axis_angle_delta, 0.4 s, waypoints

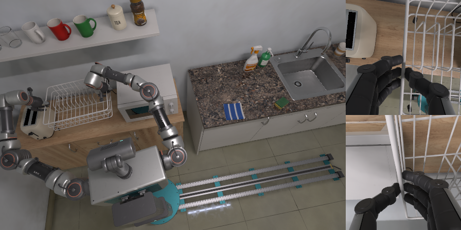R 660 54 1248, 34 -3 -94, 8 100 0, 0, tips 0 -11 144, 23 7 146, 0 6 146, -23 6 146. L 689 465 1249, 34 -3 -94, -7 -100 0, 0, tips 0 8 145, 23 -9 147, 0 -9 147, -23 -8 146. Base. Camera -202 -206 2270, 46 -10 -88, -31 -95 -5

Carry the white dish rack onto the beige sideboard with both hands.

right position: -0.2 0.0 0.2; rotation: 0.29 -0.91 0.28 0.2; thumb: 0.0 2.0 -1.1; index: 0.0 -1.0 -0.5; middle: 0.0 -1.1 -0.5; ring: 0.0 -0.9 -0.4
left position: -0.2 -0.3 0.3; rotation: 0.05 -0.85 -0.53 0.3; thumb: 0.0 -2.1 -1.1; index: 0.0 1.4 -0.6; middle: 0.0 1.3 -0.6; ring: 0.0 1.0 -0.4
base: 0.8 5.2 0.4
